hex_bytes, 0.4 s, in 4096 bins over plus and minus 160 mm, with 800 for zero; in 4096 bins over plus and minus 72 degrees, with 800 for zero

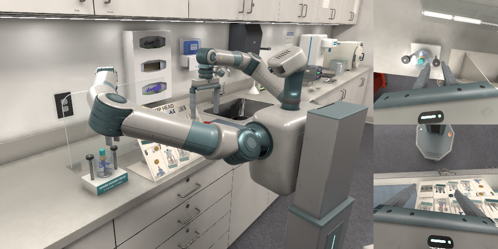R 86 380 1219, 0 100 0, -79 0 -61, 128. L -298 435 1026, 0 100 0, 43 0 90, 37. Base. Camera 615, 0 34 94, 100 0 0

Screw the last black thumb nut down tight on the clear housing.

80080080080080080000073A7076D180D7FD43BB62800800800
